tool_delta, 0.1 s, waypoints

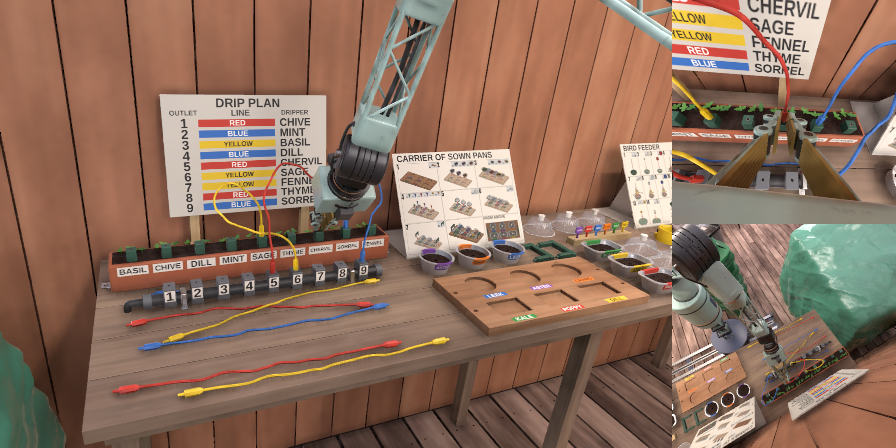R -9 470 1143, -22 68 70, 96 1 29, 11. Base. Camera 602, 2 38 92, 100 -6 0

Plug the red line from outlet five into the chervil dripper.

R488500509500499500489 B500500500
